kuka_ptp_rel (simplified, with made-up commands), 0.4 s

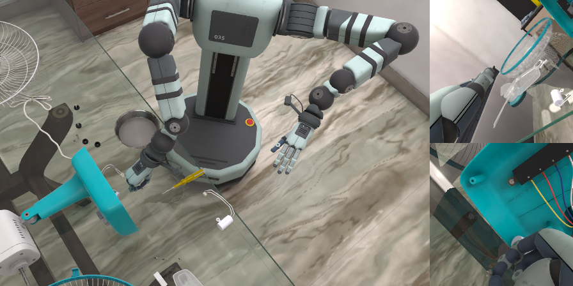R joints 114 -2 21 82 47 -2 39, 595 -205 17, 1 1 -100, 68 -74 0, 0, tips 15 31 90, 17 42 91, 5 37 55, -8 35 48. L joints 140 69 35 133 22 25 -65, 495 208 171, 36 -15 -92, -85 35 -39, 24, tips 47 -87 62, 23 -122 80, 4 -126 89, -15 -121 82. Torso joints 637. Camera 1059 -27 1133, -51 3 -86, -13 99 11

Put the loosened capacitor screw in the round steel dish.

R: PTP_REL {A1 0.98, A2 0.12, A3 0.22, A4 0.61, A5 0.23, A6 -0.40, A7 -0.11}
R: SET_thumb({thumb_x -0.5, thumb_y 1.6, thumb_z 0.5})
R: SET_index({index_x -0.2, index_y -1.1, index_z -0.4})
R: SET_ring({ring_x 0.0, ring_y 1.0, ring_z 0.1})
L: GRIP(24.6)
L: SET_middle({middle_x 0.0, middle_y -2.0, middle_z -2.0})
